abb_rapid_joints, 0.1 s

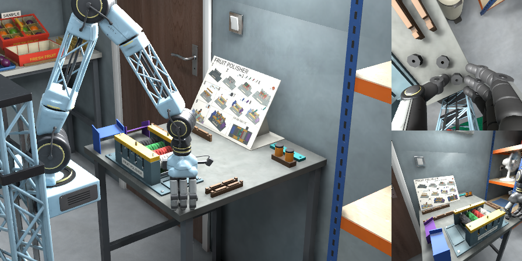R joints 23 16 -20 135 10 30 72, 387 -290 23, 0 0 -100, -55 -83 1, 33, tips 0 -29 175, 30 28 178, 0 27 178, -30 28 178. Torso joints 387. Base. Camera -761 -1801 1104, 57 72 -40, 78 -62 0
MoveAbsJ [22.7,15.8,-20.5,135.2,10.2,30.3,72.3], vmax, fine, tool0;
g_MoveTo 32.7;
Set_thumb [0.0,-28.9,175.3];
Set_index [30.3,28.0,178.0];
Set_middle [0.0,27.1,178.0];
Set_ring [-30.3,27.9,178.0];
Set_torso [386.7];
Set_base [0.0,0.0,0.0];

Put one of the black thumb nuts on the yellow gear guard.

MoveAbsJ [22.7,15.7,-20.5,135.1,10.2,30.6,72.2], vmax, fine, tool0;
g_MoveTo 35.5;
Set_thumb [0.0,-30.6,175.8];
Set_index [30.3,28.2,178.4];
Set_middle [0.0,27.6,178.4];
Set_ring [-30.3,28.0,178.3];
